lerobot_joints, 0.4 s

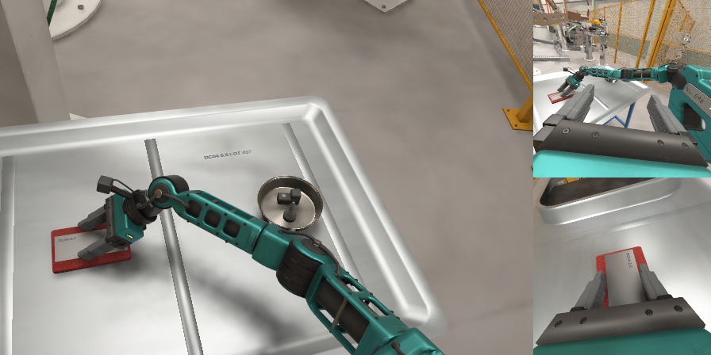R joints 60 34 -44 44 -85 53 -56, 698 -292 30, 59 53 -61, 66 -75 0, 59. L joints 43 38 -9 121 -59 73 -28, 352 91 337, -5 -99 -13, -100 6 -3, 94. Torso joints 174. Camera 233 60 890, 21 -62 -76, -88 -46 13
{"right_j1.pos": 59.6, "right_j2.pos": 34.1, "right_j3.pos": -44.4, "right_j4.pos": 43.9, "right_j5.pos": -85.1, "right_j6.pos": 53.2, "right_j7.pos": -56.2, "right_grip.pos": 63, "left_j1.pos": 42.6, "left_j2.pos": 38.4, "left_j3.pos": -8.8, "left_j4.pos": 121.2, "left_j5.pos": -59.5, "left_j6.pos": 72.9, "left_j7.pos": -28.0, "left_grip.pos": 100, "t1.pos": 174.4}

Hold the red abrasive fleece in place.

{"right_j1.pos": 59.6, "right_j2.pos": 34.1, "right_j3.pos": -44.8, "right_j4.pos": 44.1, "right_j5.pos": -85.4, "right_j6.pos": 53.1, "right_j7.pos": -55.8, "right_grip.pos": 77, "left_j1.pos": 42.6, "left_j2.pos": 38.4, "left_j3.pos": -8.8, "left_j4.pos": 121.1, "left_j5.pos": -59.5, "left_j6.pos": 72.9, "left_j7.pos": -28.0, "left_grip.pos": 100, "t1.pos": 174.3}
